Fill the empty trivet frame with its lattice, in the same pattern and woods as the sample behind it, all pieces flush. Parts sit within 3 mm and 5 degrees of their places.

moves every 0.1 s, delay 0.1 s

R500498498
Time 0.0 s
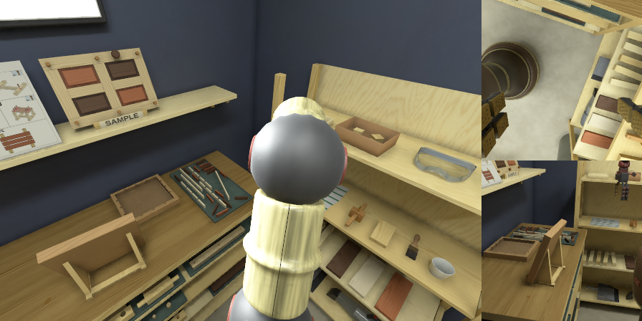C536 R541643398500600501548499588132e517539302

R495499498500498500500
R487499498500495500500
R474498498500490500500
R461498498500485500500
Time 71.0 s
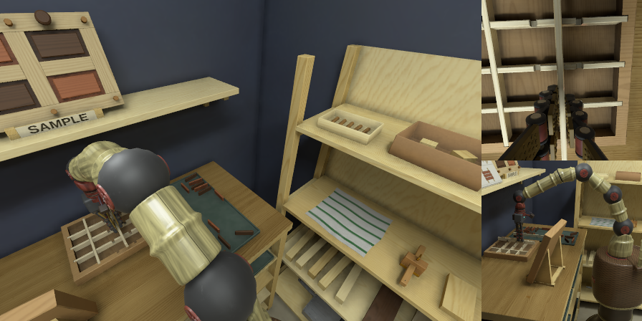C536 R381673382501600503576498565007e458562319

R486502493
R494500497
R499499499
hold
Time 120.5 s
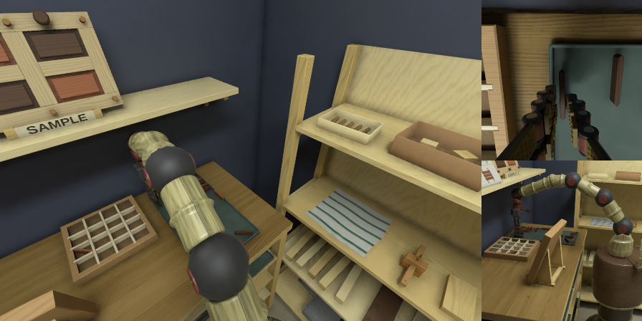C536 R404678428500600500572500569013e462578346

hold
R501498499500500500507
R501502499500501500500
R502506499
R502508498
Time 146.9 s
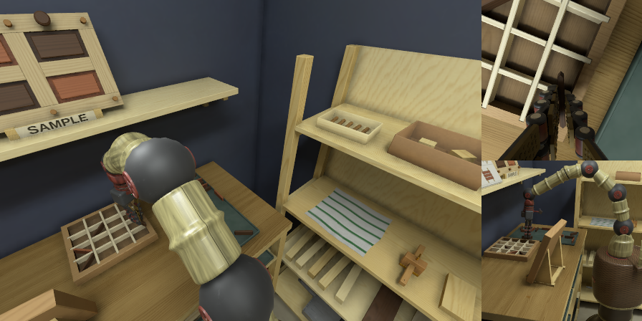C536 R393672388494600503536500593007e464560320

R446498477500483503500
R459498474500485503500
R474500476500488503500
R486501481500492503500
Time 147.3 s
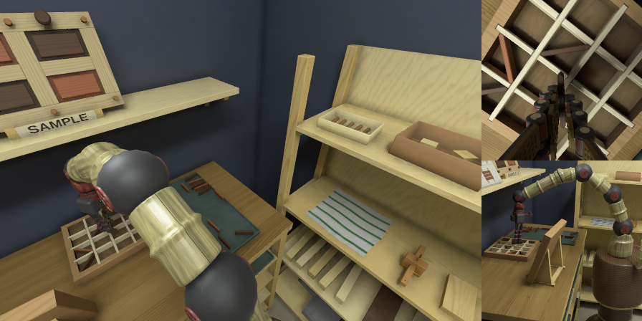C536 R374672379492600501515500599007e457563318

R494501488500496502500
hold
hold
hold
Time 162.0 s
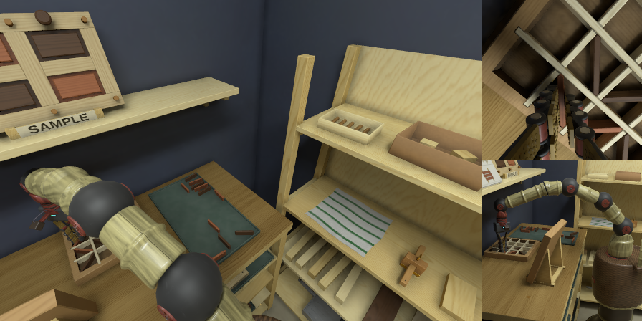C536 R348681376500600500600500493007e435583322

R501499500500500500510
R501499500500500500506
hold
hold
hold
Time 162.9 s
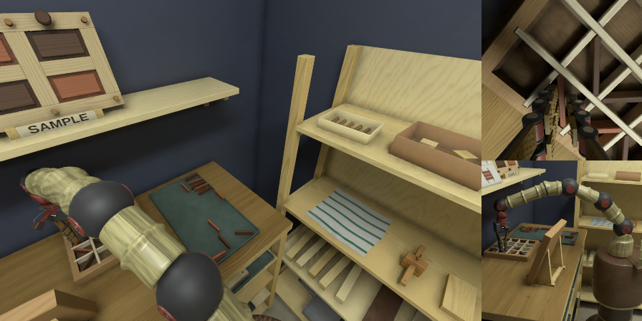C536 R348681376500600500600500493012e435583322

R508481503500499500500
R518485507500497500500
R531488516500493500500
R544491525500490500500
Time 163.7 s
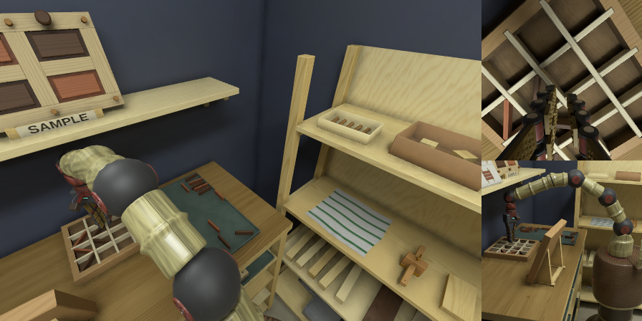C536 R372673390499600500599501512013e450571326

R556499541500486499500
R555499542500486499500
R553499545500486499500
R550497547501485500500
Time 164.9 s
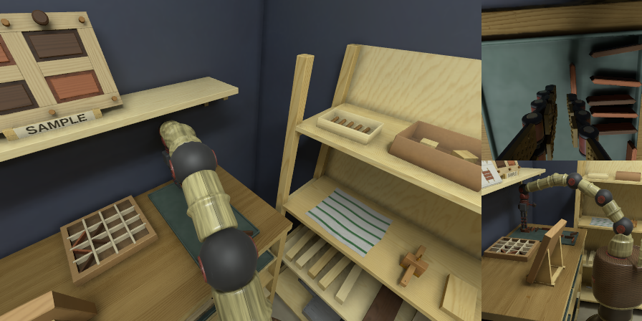C536 R429676448499600499576501565013e473581355

R502504502
R501499499501500500500
hold
hold
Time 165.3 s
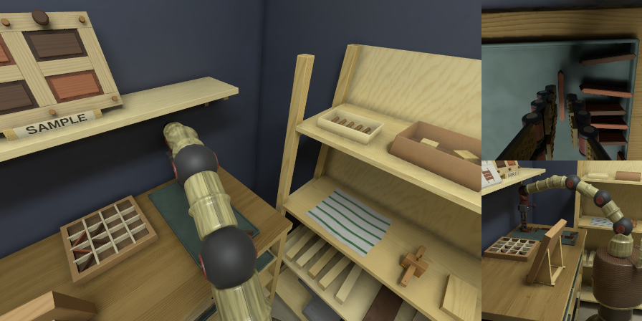C536 R431678451500600500575500566013e473584357

hold
hold
R499498497
hold
hold
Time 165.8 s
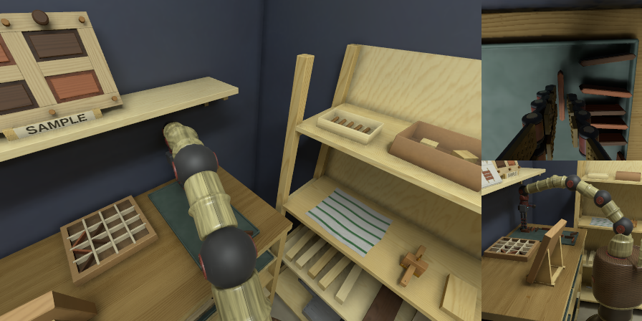C536 R431678451500600500575500566013e473584357

R500498498
hold
R500498498500500500507
R501500498
R503504498
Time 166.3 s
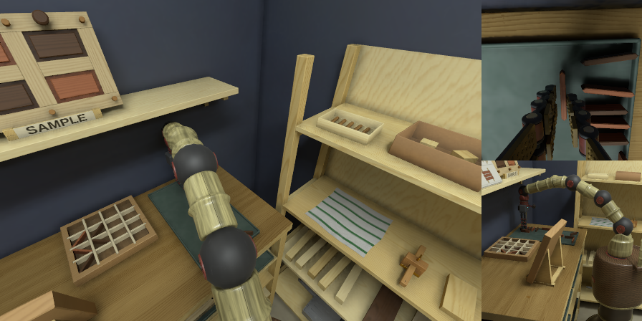C536 R430679450500600500575500566013e473584357

R503506498
R502506498
R500506498
R500506499
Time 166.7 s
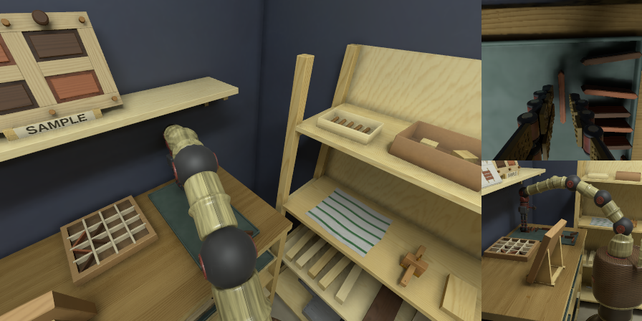C536 R431682450500600500575500566020e473585357

R500503499
R501500499
hold
R501498498
hold
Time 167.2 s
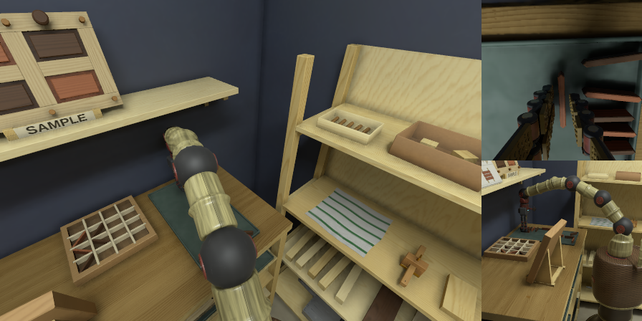C536 R431684450500600500575500566020e473585358

hold
R500498499500500500480
hold
hold
hold
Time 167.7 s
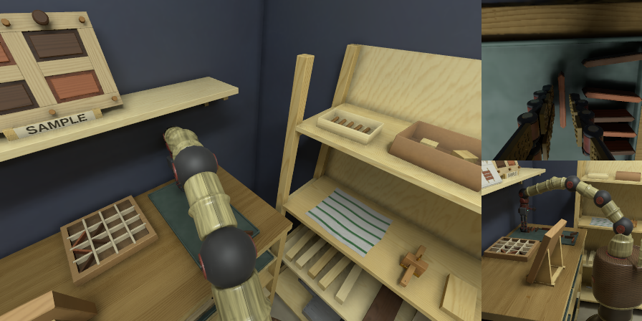C536 R431684450500600500575500566019e473586358

hold
R501498498
hold
hold
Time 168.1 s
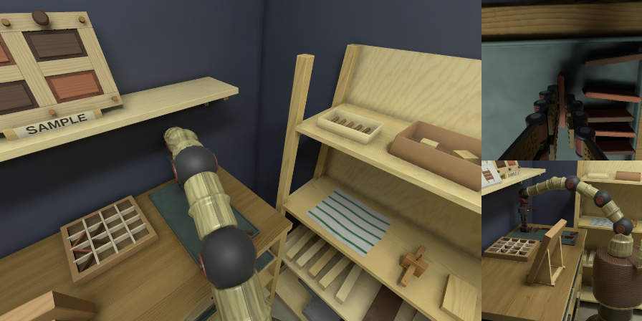C536 R431684450500600500575500566007e473585358

R500496499
R500490499
R501484498
R501480498
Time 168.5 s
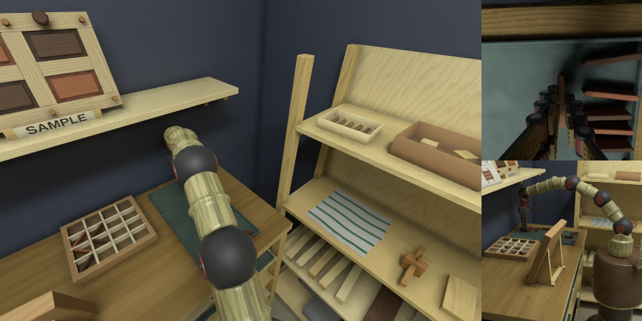C536 R431682450500600500575500566007e473585357

R501479497
R500482492501499501500
R499487484501497501500
R498490470501495501500
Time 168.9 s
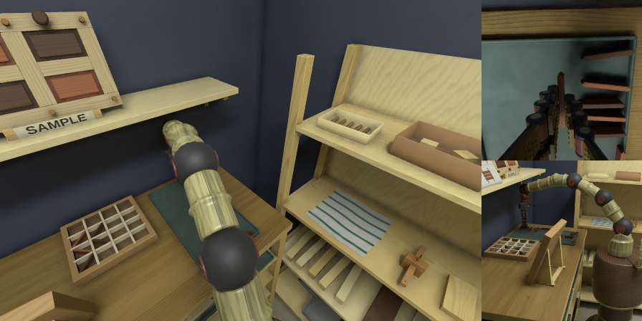C536 R431675448499600501574500567007e474581355

R495490457501493501500
R490493445501491501500
R484496440500489501500
R478499440500487501500
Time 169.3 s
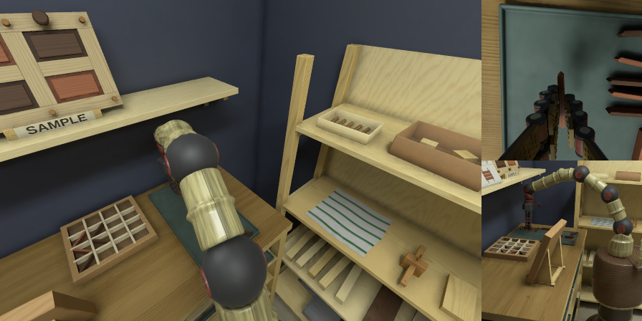C536 R427672429498600503566499575007e476568342

R473499442500486501500
R467498445500486501500
R463498447500486501500
R459498449500486502500
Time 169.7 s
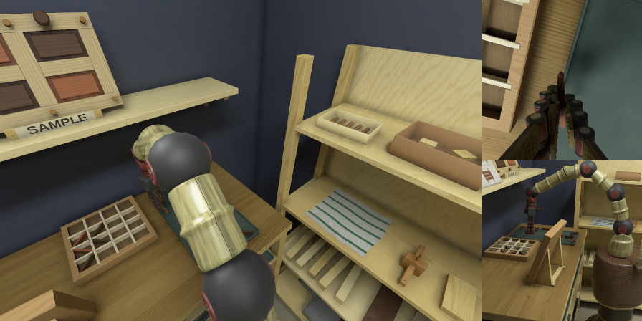C536 R415672405496600503549499587007e474559327

R457498451500485502500
R456498453499485502500
R457498453499485502500
R460499454500486502500
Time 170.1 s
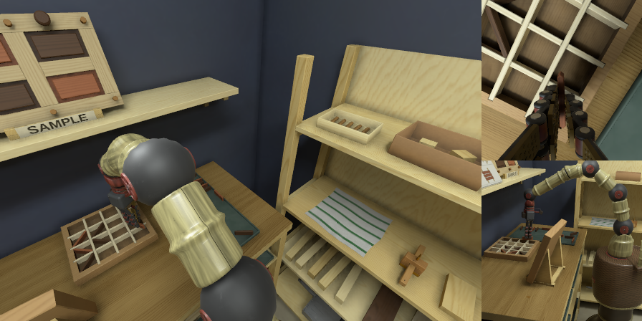C536 R394672382493600502526500596007e468557316

R465498457500487502500
R472499462499489502500
R480500469499492502500
R488501479500495502500
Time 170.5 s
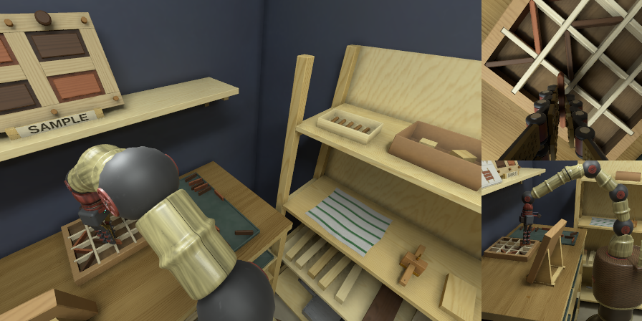C536 R382672367491600501511500599007e464556311

R493501487500496502500
R498500494
hold
hold
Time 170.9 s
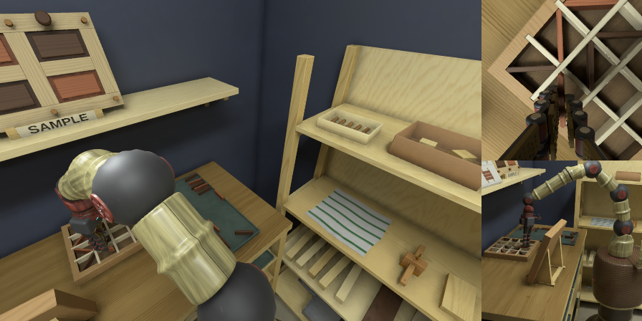C536 R379673362489599501507500600007e464556309

R501499500
hold
R502499500
R502499501
hold
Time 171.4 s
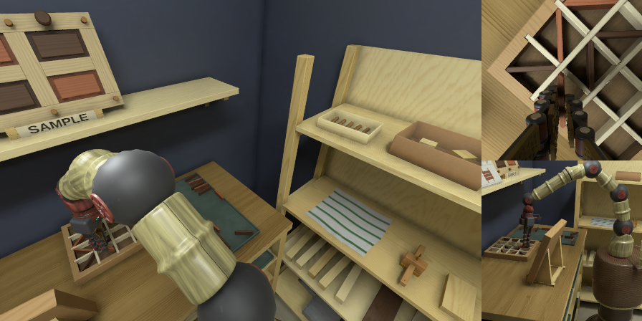C536 R380673363489599501507500600007e464556309

hold
hold
R501499500
R501502499
R502504499500500501500
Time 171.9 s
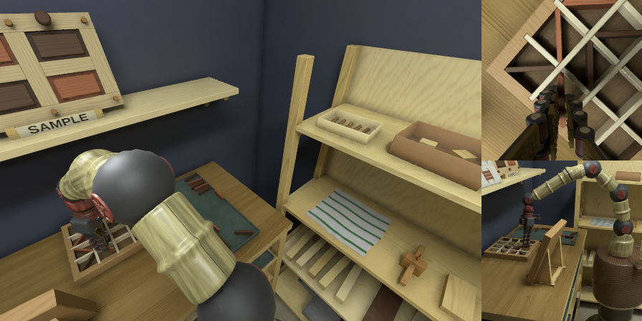C536 R379674363489599501507500600007e463556309

R503504499
R503502500
R504501500
R503501500500500498500
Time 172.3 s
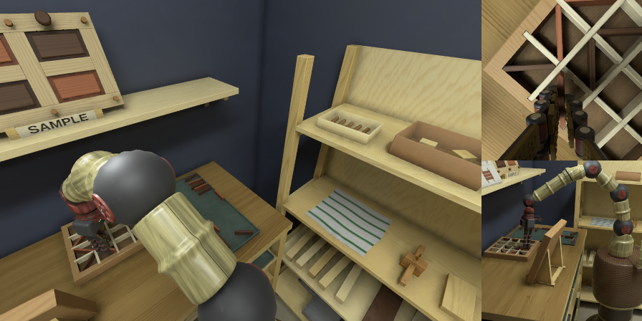C536 R380676362488599501507500600007e464556309

R502501500500500495500
R501503500499500493500
R501504500499500494500
R501505500500500495500
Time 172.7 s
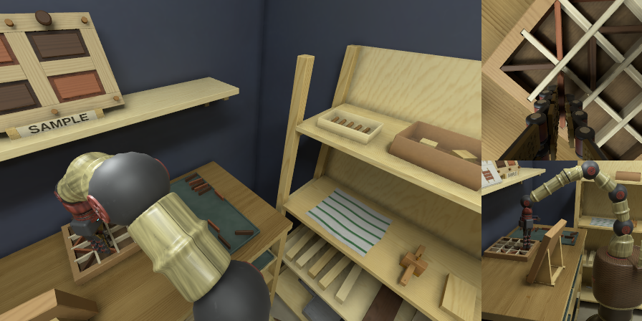C536 R380677363495600500507500600007e461558310

R501504500500500496500
R501504500
R501504500
R501504500
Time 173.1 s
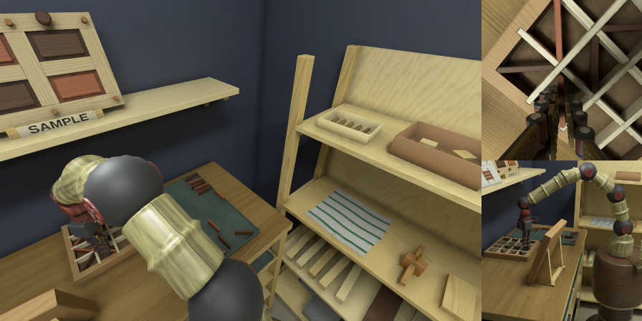C536 R380680363500600500507500600007e457561311

R501504500
R501503500
hold
hold
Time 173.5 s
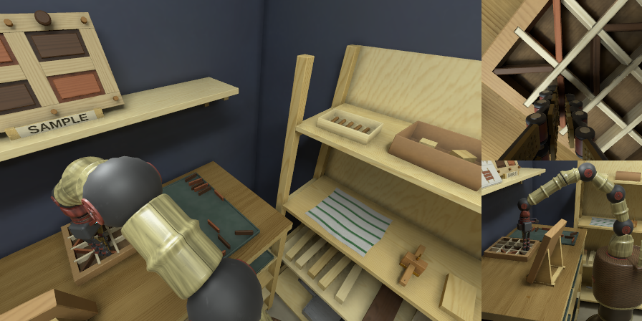C536 R380681363500600500507500600007e457561312

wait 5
R502498500500500500510
R502498500500500500506
hold
hold
hold
hold
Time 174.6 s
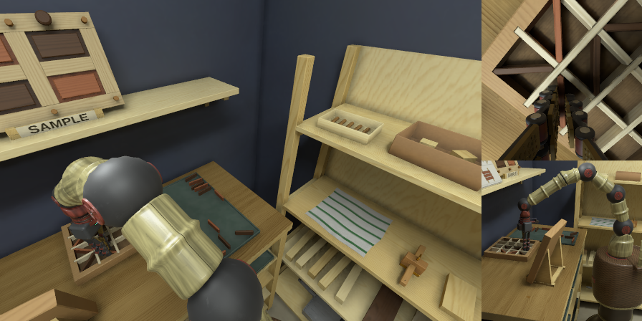C536 R380681363500600500507500600007e457561312

hold
hold
R501496499
R501489499
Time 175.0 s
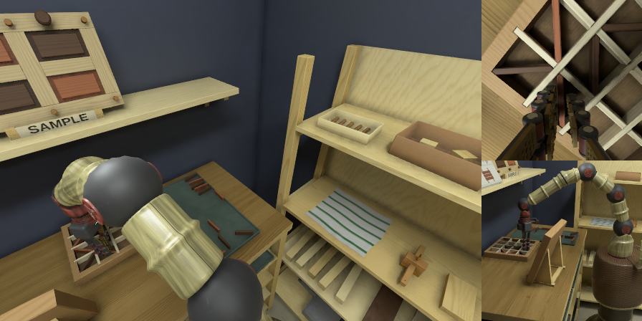C536 R380681363500600500507500600012e457561311

R503483499
R508481500500501500500
R518486502500504500500
R532489504500507500500
